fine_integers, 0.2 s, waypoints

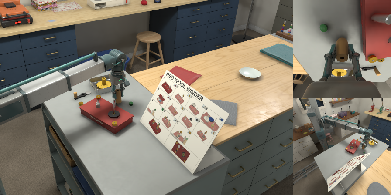R 479 -698 58, 0 0 -100, -41 91 0, 33. Base. Camera -911 -515 986, 80 -20 -56, -22 -98 4
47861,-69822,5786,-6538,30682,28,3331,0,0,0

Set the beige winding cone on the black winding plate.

46758,-69534,9886,-6805,30624,28,2224,2,2,-2
